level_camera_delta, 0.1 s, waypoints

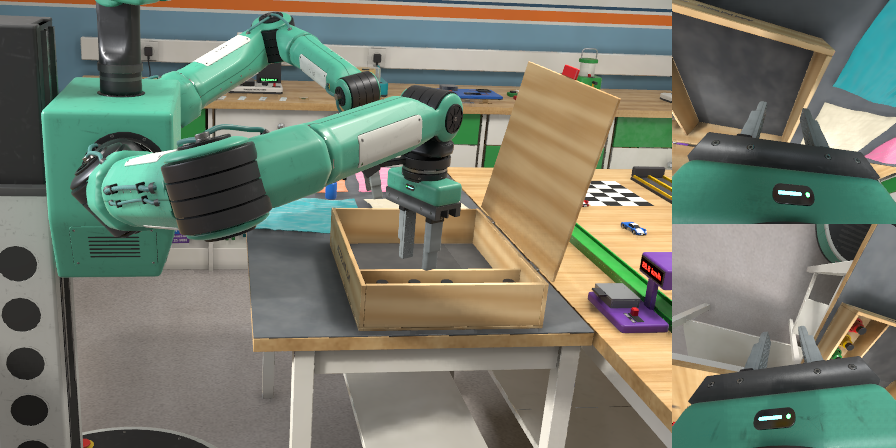R 139 423 1100, 1 100 1, -56 0 83, 42. L 101 483 1634, 21 98 4, -18 0 98, 50. Base. Camera 628, 2 33 94, 100 -5 0

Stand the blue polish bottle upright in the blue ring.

R500499501500501500500 L483499574499507501503 B500500500
